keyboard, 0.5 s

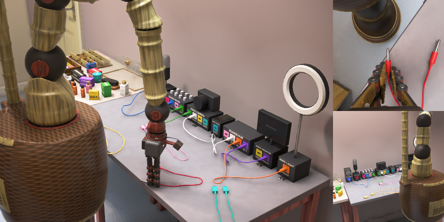R -41 878 1277, -4 100 1, 30 0 95, 11. Base. Camera 1697, 0 43 90, 100 0 0

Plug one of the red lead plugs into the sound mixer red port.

> r15 w2 x11
